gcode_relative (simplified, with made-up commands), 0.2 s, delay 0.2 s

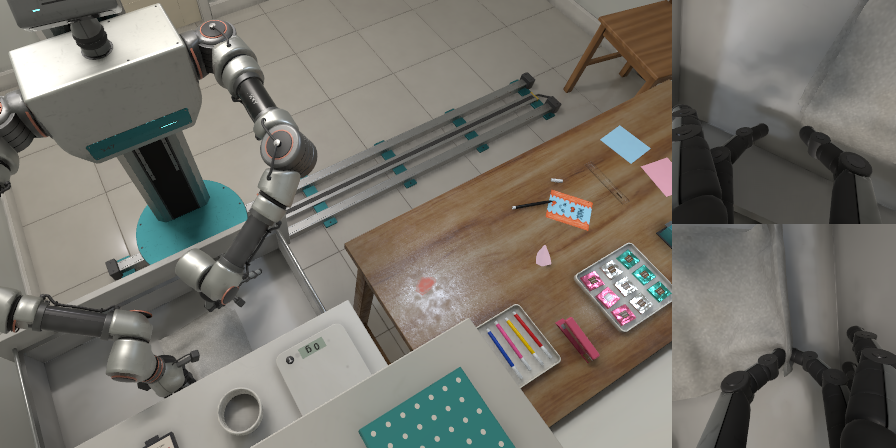R 684 -157 649, 17 26 -95, 99 -5 16, 0, tips 0 -5 146, 23 77 145, 0 11 148, -23 78 145. L 520 16 661, -5 14 -99, 34 -93 -15, 35, tips 0 27 145, 23 -98 133, 0 -26 147, -23 -102 129. Base. Camera 1050 36 1857, -42 25 -87, 50 87 1

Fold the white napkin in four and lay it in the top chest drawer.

T2 G91 G1 X-6.6 Y-8.6 Z-12.7 A0.0 B0.0 C0.0 S34.7
